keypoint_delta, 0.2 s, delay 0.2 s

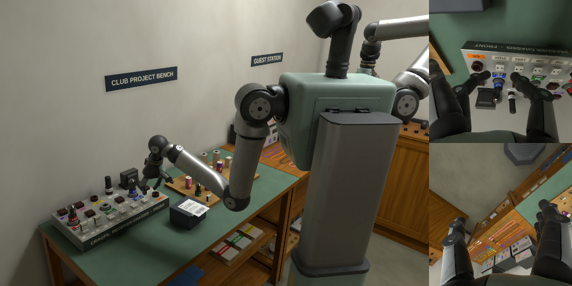R 654 344 1365, 0 100 0, -99 0 -14, 126, tips 0 -75 145, 23 74 147, 0 74 147, -23 74 147. L -245 703 1159, -21 96 19, -65 1 -76, 35, tips 0 27 145, 23 -102 130, 0 -25 146, -23 -102 129. Base. Camera 845, 1 38 92, 100 -4 0

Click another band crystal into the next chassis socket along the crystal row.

R500500500500501500500500500 L581501561493498503500498509t500500500i500500500m500500500r500500500 B500500500
